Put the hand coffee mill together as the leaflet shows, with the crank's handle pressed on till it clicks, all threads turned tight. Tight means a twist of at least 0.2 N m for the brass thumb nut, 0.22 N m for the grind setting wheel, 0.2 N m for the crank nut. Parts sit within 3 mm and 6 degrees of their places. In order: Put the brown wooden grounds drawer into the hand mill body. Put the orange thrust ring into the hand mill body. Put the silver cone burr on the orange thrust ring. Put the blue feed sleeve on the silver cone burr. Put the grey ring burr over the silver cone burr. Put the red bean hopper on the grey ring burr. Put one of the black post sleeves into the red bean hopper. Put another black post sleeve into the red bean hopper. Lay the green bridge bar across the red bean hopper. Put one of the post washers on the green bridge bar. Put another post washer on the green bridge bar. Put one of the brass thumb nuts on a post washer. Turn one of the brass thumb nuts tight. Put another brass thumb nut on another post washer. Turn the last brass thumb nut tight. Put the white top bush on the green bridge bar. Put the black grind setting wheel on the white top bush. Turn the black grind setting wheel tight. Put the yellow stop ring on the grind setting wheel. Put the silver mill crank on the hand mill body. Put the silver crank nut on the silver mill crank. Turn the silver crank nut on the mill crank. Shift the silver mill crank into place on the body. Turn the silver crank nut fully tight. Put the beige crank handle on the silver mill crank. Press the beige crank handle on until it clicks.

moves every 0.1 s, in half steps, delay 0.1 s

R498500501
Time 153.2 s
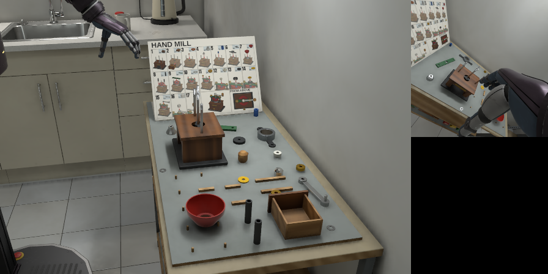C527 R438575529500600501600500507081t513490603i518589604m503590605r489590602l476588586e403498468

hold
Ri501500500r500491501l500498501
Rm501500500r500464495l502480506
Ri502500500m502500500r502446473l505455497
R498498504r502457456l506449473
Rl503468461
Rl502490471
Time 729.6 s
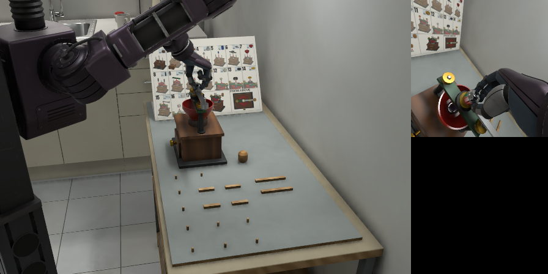C527 R493601533499600500590501543011t510528603i520557605m505547603r492534551l483533546e501526469

R500498503500546497500t507524490i498487497m500495499r500500498l500500498e451456551
R501498504502546499500t508524490i498487496m500498500e453464545
R502496506502546499500i498486496r499501498l500501499e456470542
R502496506500542500500t509523490
R502498506499530498500
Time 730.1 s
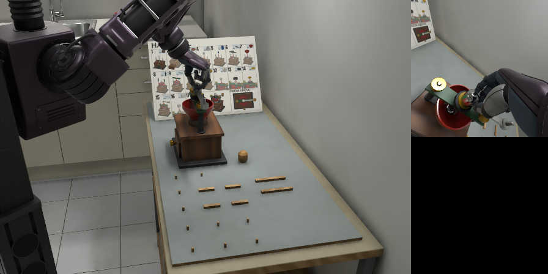C527 R492601532500600500600500507005t508531603i519555605m505542602r492534548l482533544e491518479

R502498506t511523490i499489496m500496498r500501499l500501499
hold
Rt508524490i499488497m499494498r500501499
Rr500501500
R498500504500500500500
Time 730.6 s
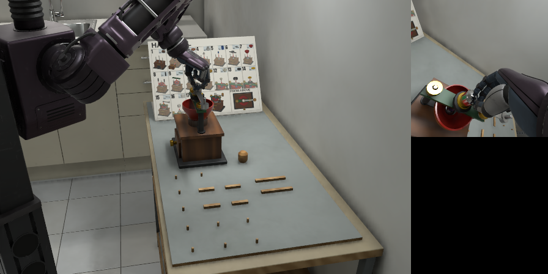C527 R493601532500600499600500498002t508532603i520554605m505540602r492535547l482535543e489517482

R500502503t508525489i498487496m500494497
hold
R497500507m500491496
hold
Ri498491496
Rl500501500
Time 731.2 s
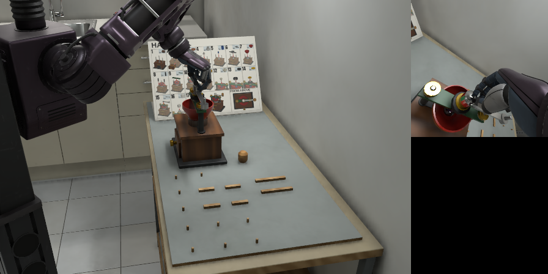C527 R493601532500600499600500497000t510540601i520549604m504544604r492536547l482535543e489517482

R494498509500494500500t504509495i499494498m500494496r500500501l500500501
R495496511500488500500t503492501i500504501m500506500r500500503l501499503
R495496511503456500500t503478503i501511501m500516501r500499506l501498506
R494498512501418502500t503474503i501513501m500517501r500499504l500499504
R491500508501388502500t506472504m501512501e570542400
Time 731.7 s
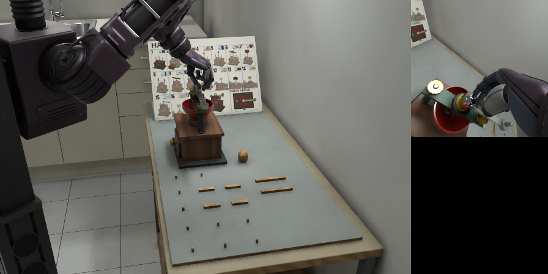C527 R494600533500600500599500514006t508536600i519556605m504555605r492535552l482533547e490517480

R490500507501376502500t508477502i500504500r500500502l500500501e591586378
R498500501501376502500t503493501m501501500l500499502e583598371
R502500496500376500500t499503500m501499499
R499500498500384500500t498507500r500500501l500500501
R494498502503398500500
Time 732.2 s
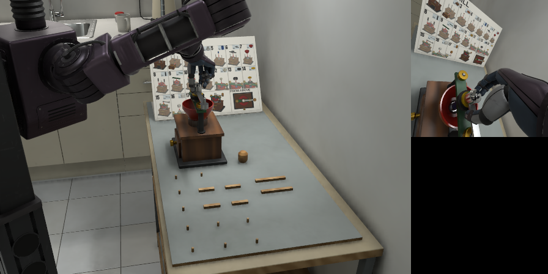C527 R493601533500600499542501591037t514513604i520563605m505562605r492535554l482532550e506532455

R495498503503408500500i500498500r500499501
R498500501503412500500i500497500e518554477
R498500501500410500500e526588489
R497500500500406500500t500504500i500495500m500501500e525598504
R496498498501398502500i500501500
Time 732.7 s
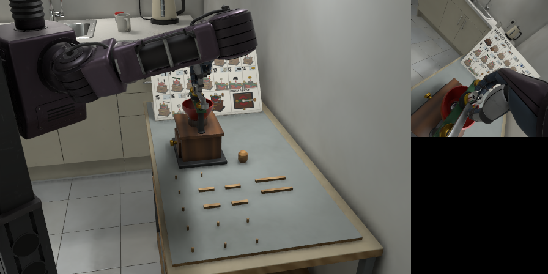C527 R493601534500600499461501592032t513517604i520562605m506562605r492534555l482533550e511547449

R493498497501396502500i500500499
R494498499501426502500t500503500i500500499
R496498501502474499500t500503500i500500501
R497500500500540497500t500503500i500501500
R499500498499588498500t500503500i500501500e496460452
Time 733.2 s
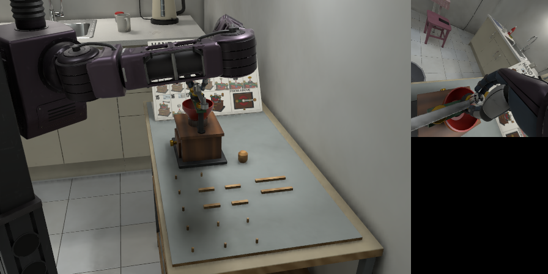C527 R493601534500600500424500565028t513522604i520563605m506563605r492534555l482533550e512554455

R499500498500606500500t500503500
R497498500502600499500m499500500e487436470
R498498501502594499500t500499500i500499500
R498498501500594500500t500504499i499496500m500497499r500500499e486446505
R498498501500594500500t501510497i499493499m500494498r500500497l501500498
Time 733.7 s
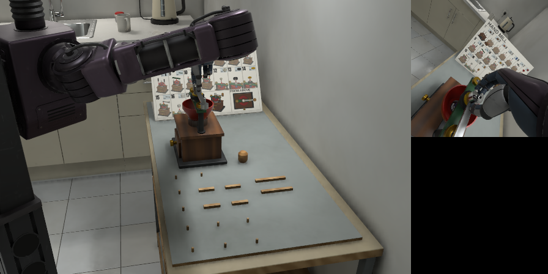C527 R493601533500600500494500600027t513525604i520564605m505564605r492534555l482533550e510543447

R498498501500602500500t501513496i499491499m500493498
R500498500502614499500
R498498501502624499500t502511497i499491499m500496500r500500498l501500498e477460589
R497498502500628497500m500496500r500500498e449422616
R498498504499626498500t504511497i499491498r500500498l500500498e418398628
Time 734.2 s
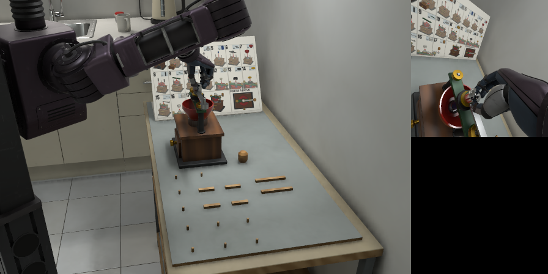C527 R493601533499600500582501558015t510530603i520559605m505555603r492534551l483533547e504531464

R498496504499620498500t506512496i499492498m500497499r500500498l500500498e398400622
R500496503500590497500t505512496i499492498m500497499r500500498e416430585
R499496506500546497500r500500498l500500498
Rm500498500r500501498
Rt507510497i499495499l500501499
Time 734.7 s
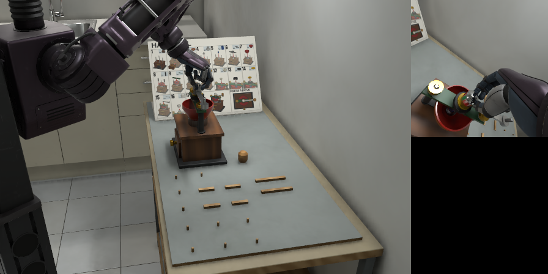C527 R493601532501600500600499502006t506534601i519554604m505552602r492534549l482533544e489518481

Rm500499500
R496500508501502502500t505504499
R497500507501504502500t505496501i500501500m500503501r500500501l500500501
R497500507501492502500t505484504i501506501m500508502r500499503l500499503
R497502507500454503500t505478504i501509501m500510502r499499507l500499506
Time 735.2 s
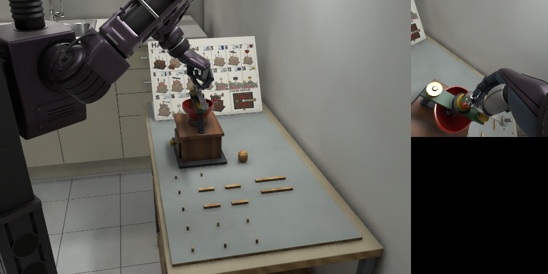C527 R494600533501600500600499502003t508538600i519554604m505554604r492534549l482534545e489517481

R493502507500414503500t506476505
R489502505500392503500t508475504m500504501r500501503e567544404
R491500504500402500500t508484501r500500501e577570400
R500500500500440500500t501498500r500500501e554560431
Rt498504500
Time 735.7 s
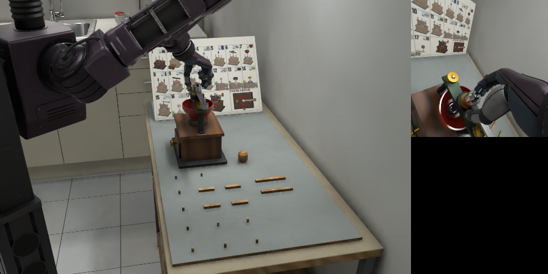C527 R493600534500600500578500562038t515511604i520561605m505562605r492534555l482533550e500524467

Rt498506500
Rt499504500
hold
R499500498
hold
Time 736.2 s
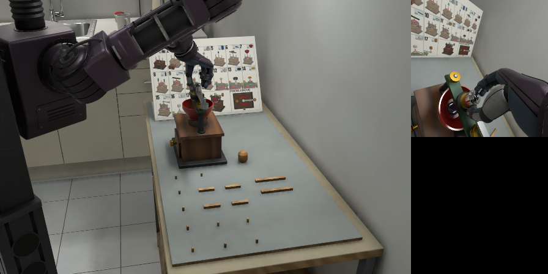C527 R493600534500600500575500566032t513517604i520561605m505562605r492534555l482533550e503527463

R498500497
hold
hold
hold
Rt500505500i500496500m500495500
hold
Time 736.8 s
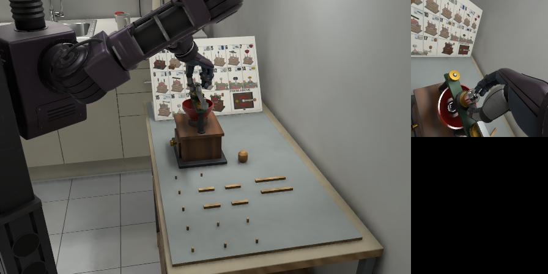C527 R493601533500600500575500566032t513517604i520561605m505561605r492534555l482533550e503527462

Ri500496500m500495500
Rt499504500i500501500m500495500
Rt499504500m500495500
Rt500504500m500495500
Rt500504500m500495500
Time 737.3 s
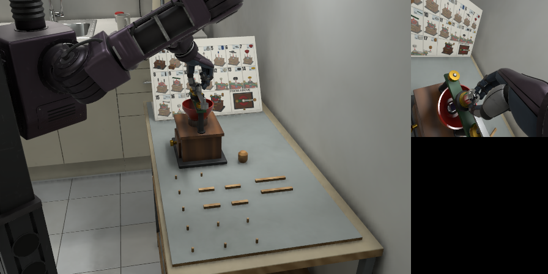C527 R493601533500600500575500566020t512524605i520560605m505553605r492534555l482533550e503527462

Rt500504500m500495500
R498500501t500499500m500495500
Rt500499500m500494500
Rm500494499
Rt501507498i500498499m500497498
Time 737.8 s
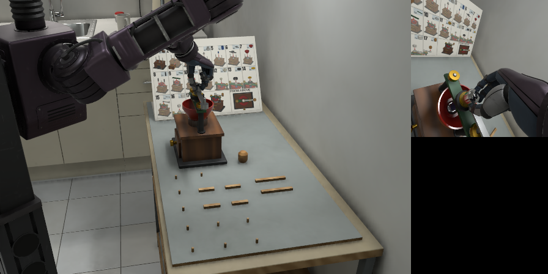C527 R493601533500600500575500566016t512525605i520561605m505546606r492534555l482533550e503527462

Rt501513496i499494499m500496497r500500498l500500498
Rt501514496m500496497l501500498
R497498502500504500500t502514496i499494499m500495497r500500497
R497498502500518500500t504514495i499492498m499495497l501501498
R497498502500534500500t504516494i499490498m499496498r500500498
R497498502500542500500t505518493i499489497m500496498r500500498l500500498
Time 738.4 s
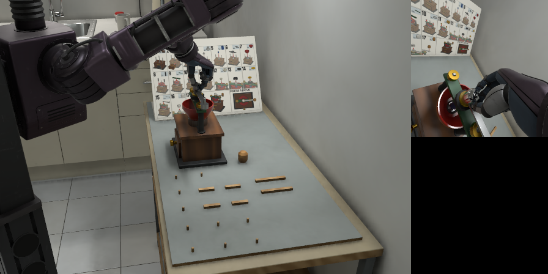C527 R493601533500600500578500563007t511531603i520559605m505541603r492533553l482533547e503527463

R498498504500544500500t506519492i499488497m500495497r500500498l500500498e483486541
R498498504500546500500t507520491m500495497r500500498e470470545
R498498504499546498500t506521490i499490497r500500498l500500498e456458552
R496498505500546497500t506521490i499490497m499494497r500501498l500501498e455462548
R497496507500544497500i499490497e456464545
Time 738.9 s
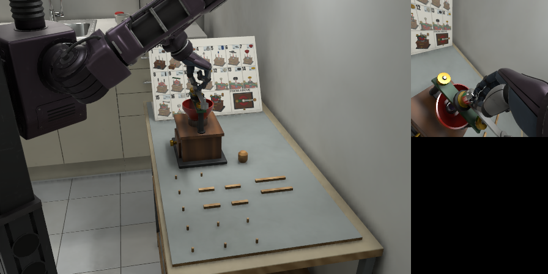C527 R493601532499600500595501532001t509534602i520555604m506539602r492533550l482534545e497523473

R499496506502544499500t506521491m498493497r500501499e460474540
R499496506500540500500m498492496r500501499
R497498507500526500500t506522490i499492498m498491496
Rt506522490i499492498m497490495r500501499
Rt506522490
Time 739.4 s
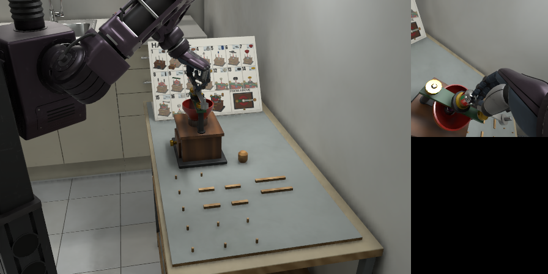C527 R493601532500600500600500500000t510535603i520551604m506541604r492535548l482535543e489518481

Rm499488494r499501499
R498500504500500500500i499493498m498487493
hold
Rt504518490
R497500507
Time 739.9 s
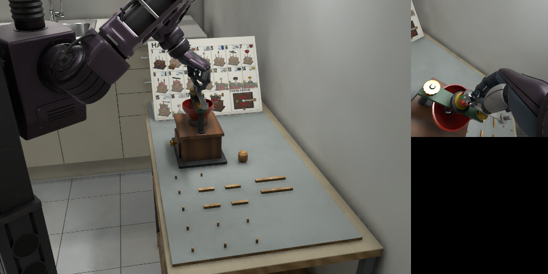C527 R493601531500600500600500499000t511539602i519549604m505541605r491536547l482535543e489518481

hold
Rt504515493i499496498m500490494r500500501
Rt502500499i500503500m500503498r500499503l500500501
Rt502482502i501512501m501516500r501498507l501499505
Rt502475502i501514501m501521501r500499505l501498506
Rt503473503i500512501m501517501
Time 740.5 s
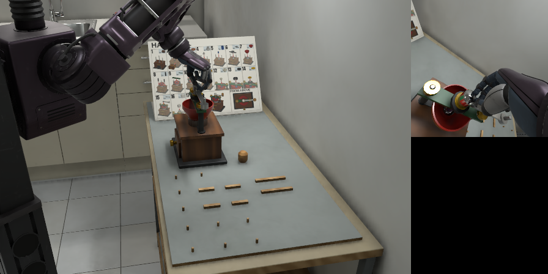C527 R493601531500600500600500499006t510535601i520555604m504551604r492534552l482534546e489518481

Rt505478502i500505501r500500502l500499503
Rt502491501
Rt500501500r500500502l500500501
Rt499505500r500500501
Rt499505500
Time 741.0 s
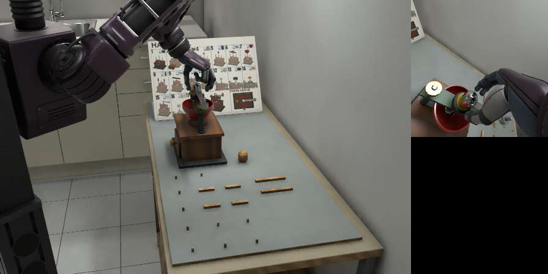C527 R493601532500600500600500499039t513511604i520563605m505563605r492534555l482532550e489518481

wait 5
R497498502
hold
hold
R496498501
hold
hold
R495500503502502499500t500504500i500497500m500498500
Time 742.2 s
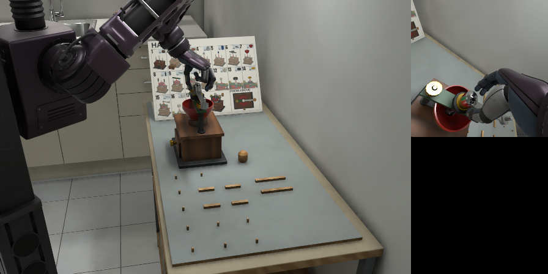C527 R493601532500600500600500499036t513515605i520563606m505563605r492534555l482533550e489518481

R493498507502498499500t501513498i499493499m500494499r500500499l500501498e489490508
R495498506500462500500t500506499i500496499m500497499r500499500l500500499e500488483
R495498503498418501500t500498500i500501500m500501500r500500501l500500501e534504440
R497500500498392501500t500495501r500500501l500500501e571538402
R499500498501394502500e582568394
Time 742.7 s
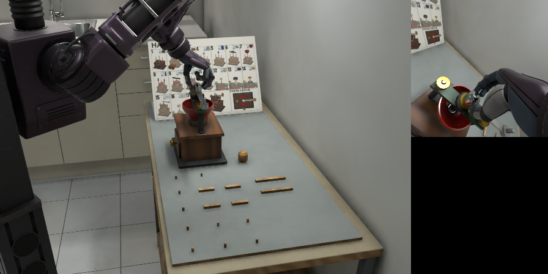C527 R492601533499600499592501540030t513519604i520561605m505561605r492534556l482533550e494519473

R500500500502430499500e558558423
R498500501502468499500
hold
hold
hold
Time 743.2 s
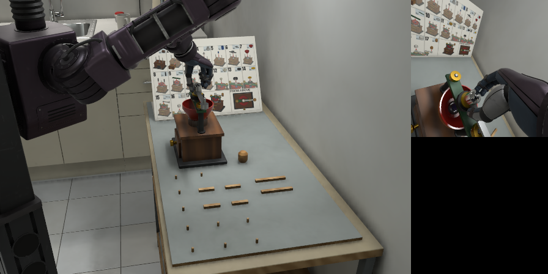C527 R492601533500600500575500566033t512517605i520562605m505562605r492534556l482533550e502526463

Rt500507500m500496501
hold
Rt500507500m500495500
R496498501t500506500m500494500
Rt500505500m500494500
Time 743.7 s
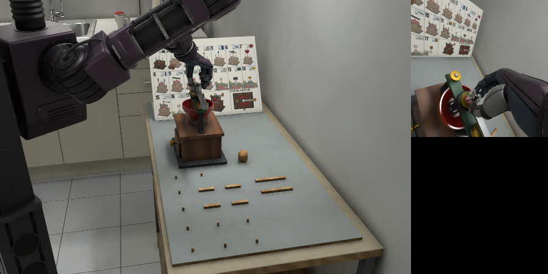C527 R493601533500600500575500566023t513524605i520562605m505557605r492534556l482533550e502526463

Rt500505500m500495500
Rt500504499i500498500m500498499
Rt501513496i499493499m500494497r500500498l501500499
Rt502521491i499488497m500490495l501500498
Rt503525489i499486496m500488494r500500497
R497498502500508500500t503525488i499486496l501500498
R497498502500524500500t503525488i498485496m500492496r500500498l500500498
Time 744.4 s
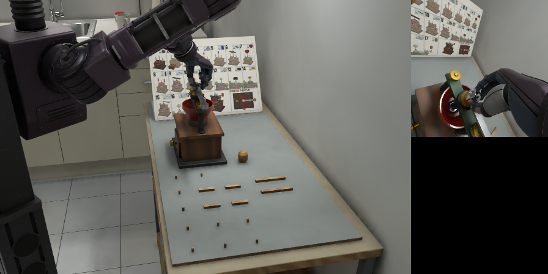C527 R493601533500600500575500566014t513529604i520561605m505550604r492534554l482533548e502526463

R496498505500536500500m500494498r500500498l500500498
R498498504500544500500r500500498l500500498
R498498504502544499500i498485496r500500498e478482542
R498498504502544499500e468470544
R500496503500546497500t507522489m500497498r500500498l500501498e462464546
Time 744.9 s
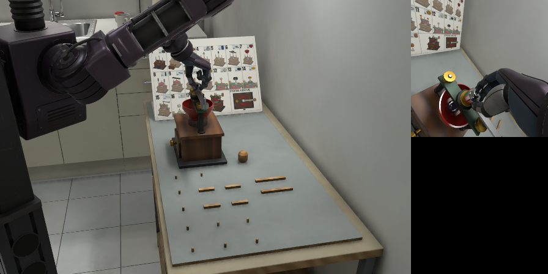C527 R492601533499600500590501543010t510531603i520560605m505547603r492534550l482533545e499525470

R501496504499546498500e459468543
R501496504500546500500t509523489i498483495m500497499r500501498e456470542
R502496506500544500500l500501499e455472541
R502496506502536499500t509522490i498485496m499495498
Rr500501499
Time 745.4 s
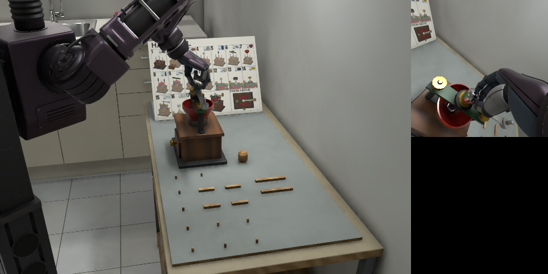C527 R492601532499600500600501508004t509533602i520557605m505544602r492534548l482534543e490517480

Rt511522490i498487496
R502496506500502500500
Rt511523489i499486495m500495498r499501499
Rt506522489i499489496
R496500505500500500500t504517491i499491497
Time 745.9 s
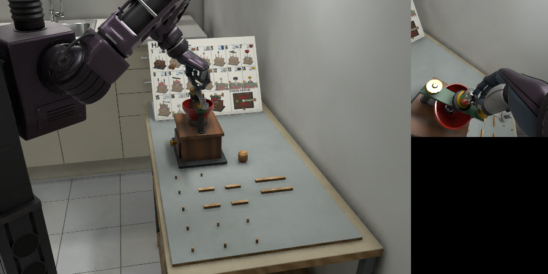C527 R493601532500600500600500498000t511540601i519552604m504544602r492535547l482535543e488517482

Rm501492496
hold
R495500506m500491496
Ri500492498
hold
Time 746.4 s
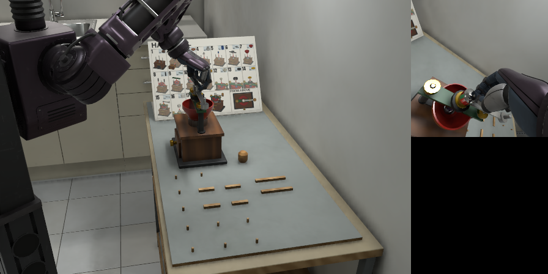C527 R493601531500600499600500498000t513544600i519549603m506545603r491536547l482535543e488517482

Rt502513493i499493498
Rt501504497i499497498m500497498r500500501l500500501
Rt500487503i500506501m500508501r500499503l500499503
Rt500474504i502512502m500516502r500498507l501498506
Rt500470505i502513502m500515503r500499505
Rt502466506i501508501
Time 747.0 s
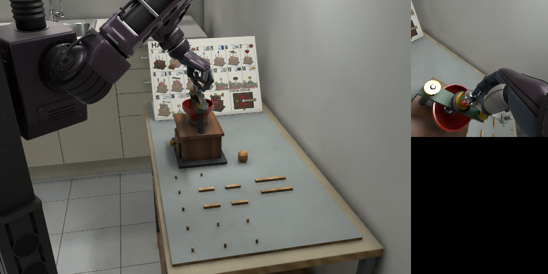C527 R493601531500600499600500498006t510538600i520557605m505556605r491534552l482533547e488517482

Rt505475502i500502500m500503500r500500502
Rt501494501l500500501
Rt500504500r500500502l500500501
Rt499508500
Rr500500501
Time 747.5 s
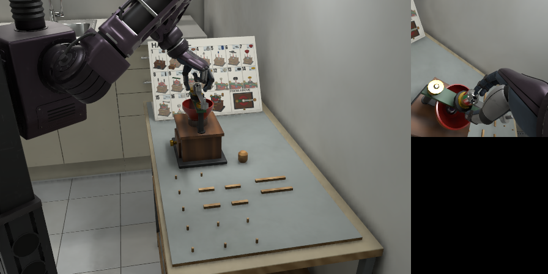C527 R492601532500600500600500499035t513514605i520562605m505562605r491534555l482533550e488517482

hold
hold
R498496504500502500500
R497494507502498499500
R497496507502460499500
R498498504500418500500
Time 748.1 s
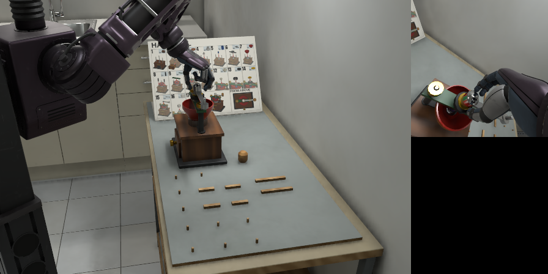C527 R492601533500600500600500500032t513517604i520562605m505562605r491534555l482533550e488517482

R497500500498392501500e569534403
R496500498500394500500e584570393
R499500498502430499500
Re529534461
R495498503500494500500
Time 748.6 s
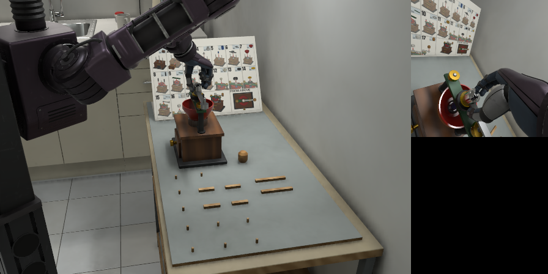C527 R493600533500600500575499566033t513517604i520562605m505562605r491534555l482533550e502526463

hold
hold
Rt500504500m500495500
hold
Rt500504500m500495500
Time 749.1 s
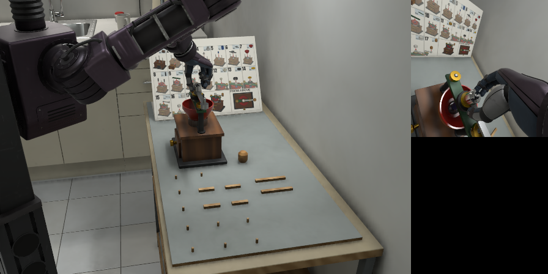C527 R492600533500600500575500566030t513518604i520562605m505559605r491534555l482533550e502527463

Rt500504500m500495500
Rt500504500m500495500
Rt500504500m500495500
Rt500504500m500501500
Rt500504500
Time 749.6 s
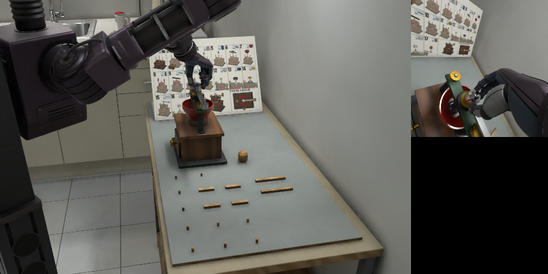C527 R493600533500600500575500566021t513524604i520562605m505554606r491534555l482533550e502527463

Rt500504500
Rt500501500m500499500
Rt501507498i499494499m500494498r500500499l500500499
Rt501515494i499490498m500491496r500500497l500500498
Rt502519492i499488497m500490495l501500498
Rt502519492m500491496l501501498
R497498502500508500500t502520492i499488497r500500498l501501498
R495498503500524500500t502522490i498486496m499492497r500500498
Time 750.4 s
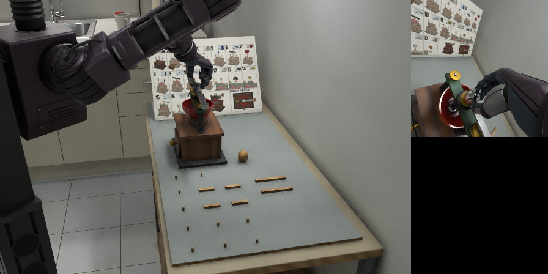C527 R493601533500600500575500566014t513529604i520561605m505551603r491534553l482533548e502527463

R495498503500536500500t503525489i498484496m499492497r500500498l500500498
R497498502500542500500t504525488r500500498l500500498
R497498502500544500500t505525488i498483495r500500498e479480539
R500498503502546499500t506525488i497483495m500493498r500501498l500500498e468470544
R500498503500546497500i496482495m500497500r500501498l500501498e462466546
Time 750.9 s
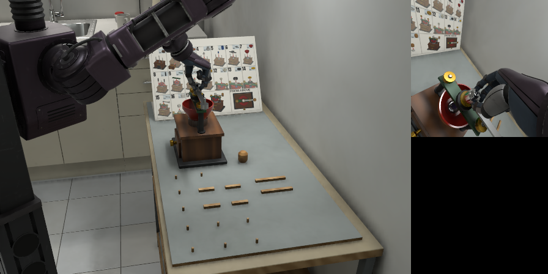C527 R492601533499600500592501540008t510531603i522560605m504545602r492534549l482534545e498523472

R500496503499546498500t508525488e460468545
R500496503500544500500e459470543
R501496504500544500500t509524489m500494496r500501499e456472542
R502496506502536499500i499483495
Rt510523489i499484495
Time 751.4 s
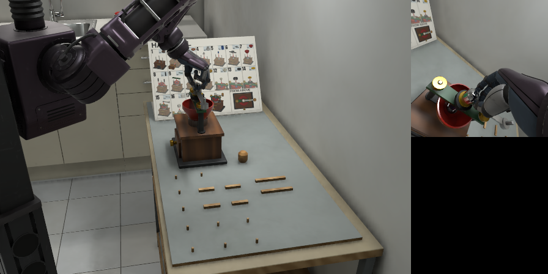C527 R492601532499600500600501505003t509534602i519556605m504542601r492535547l482535543e489517481

R502496506502508499500t510524489m500495498
Ri498484495
Rt507522489i499487496m500493497
R496500505t505518490m500490495
hold
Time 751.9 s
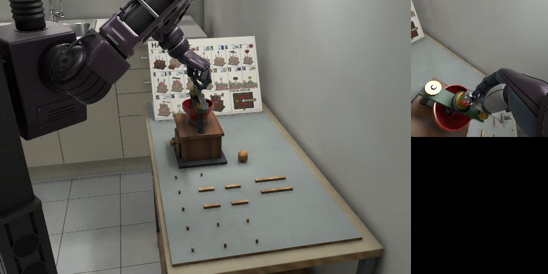C527 R493601532500600500600500498000t511540601i519550604m505545603r492536547l482535543e488517482

R496500505500500500500t504519490i498490496m498489495
Rt504519490
hold
Rt504517491
Rt503505497i500498499m499496497r500500501l500500501
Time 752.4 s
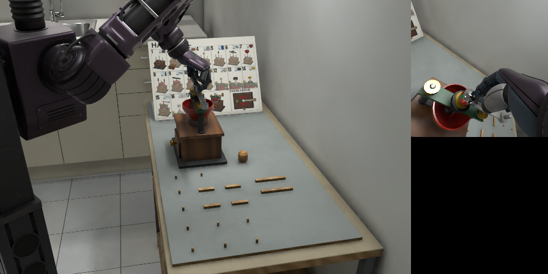C527 R493601531500600500600500498000t512542601i518549604m507546604r492536547l482535543e489517481

Rt502486502i501507501m498509501r500499503l500499503
Rt502475503i501512502m499516502r500499505l500499505
Rt502474503i501512502m499515502r500499504
Rt504475503i501507501l500500502
Rt503486501r500500502l500500501
Rt500498500l500500501
